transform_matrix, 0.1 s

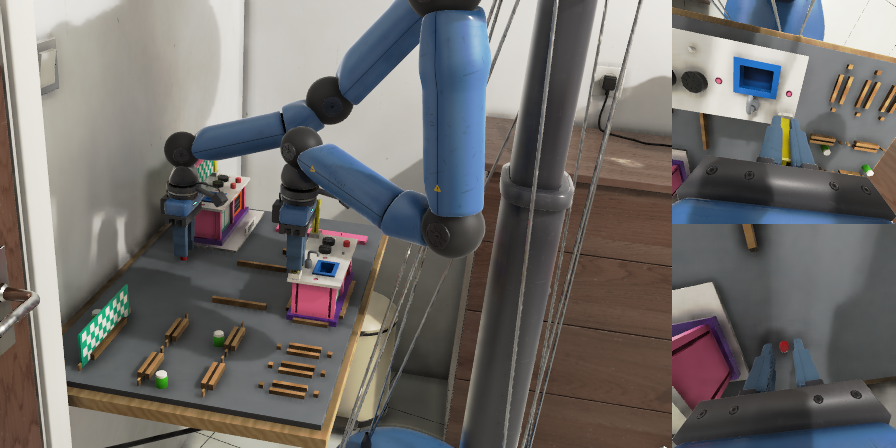R 584 -72 802, 0 0 -100, 0 100 0, 28. L 299 97 894, 0 0 -100, 0 100 0, 12. Base. Camera 36 1354 1536, 14 -91 -40, -98 -18 7
right matrix: -1.000 0.000 0.000 0.584 0.000 1.000 -0.002 -0.072 0.000 -0.002 -1.000 0.802; gripper: 0.028
left matrix: -1.000 -0.001 0.003 0.299 -0.001 1.000 -0.001 0.097 -0.003 -0.001 -1.000 0.894; gripper: 0.012
base: 0.000 0.000 0.000

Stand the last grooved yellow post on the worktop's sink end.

left matrix: -1.000 -0.001 0.003 0.299 -0.001 1.000 -0.001 0.097 -0.003 -0.001 -1.000 0.893; gripper: 0.000
